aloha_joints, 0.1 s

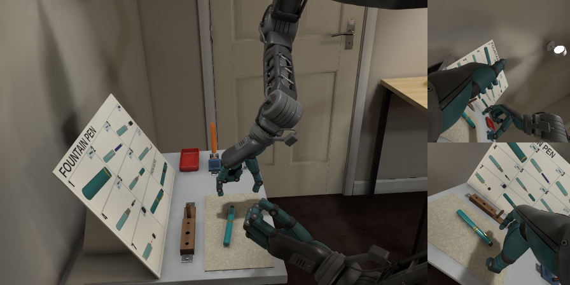R joints 12 41 -86 113 -25 -68 90, 254 -89 64, 2 1 -100, 99 10 2, 48, tips 16 4 123, 15 91 125, 6 43 74, -10 40 66. L joints -25 26 -39 72 2 71 97, 194 84 148, 10 -95 31, -98 -14 -11, 0, tips 65 -95 80, 23 -81 105, 5 -84 111, -13 -79 106. Torso joints 575. Base. Camera 309 643 559, 0 -90 -44, -100 3 -6
[-0.435, 0.456, -0.687, 1.258, 0.036, 1.247, 1.693, 0.00, 0.065, -0.095, 0.080, 0.023, -0.081, 0.105, 0.005, -0.084, 0.111, -0.013, -0.079, 0.106, 0.201, 0.719, -1.495, 1.974, -0.440, -1.194, 1.577, 0.50, 0.016, 0.004, 0.123, 0.015, 0.091, 0.125, 0.006, 0.043, 0.074, -0.010, 0.040, 0.066, 0.575, 0.000, 0.000, 0.000]

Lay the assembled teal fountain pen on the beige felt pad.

[-0.435, 0.456, -0.687, 1.259, 0.036, 1.246, 1.693, 0.00, 0.065, -0.095, 0.080, 0.023, -0.080, 0.105, 0.005, -0.084, 0.111, -0.014, -0.079, 0.106, 0.215, 0.761, -1.541, 2.095, -0.456, -1.314, 1.412, 0.51, 0.016, 0.002, 0.125, 0.015, 0.090, 0.124, 0.006, 0.043, 0.074, -0.010, 0.040, 0.066, 0.575, 0.000, 0.000, 0.000]
